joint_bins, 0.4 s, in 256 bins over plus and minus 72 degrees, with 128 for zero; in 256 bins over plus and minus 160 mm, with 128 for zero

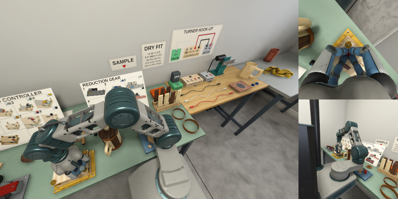R joints 10 -93 30 88 0 62 -7, 276 400 81, 0 0 -100, 0 100 0, 10, tips 0 -14 157, 15 0 157, 0 15 157, -15 0 158. Torso joints 574. Base. Camera 15 134 698, 65 -26 -71, -37 -93 0

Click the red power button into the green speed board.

128 128 128 128 128 128 128 32 127 118 132 137 128 131 126 141 133 118 127 132 128 128 128 128
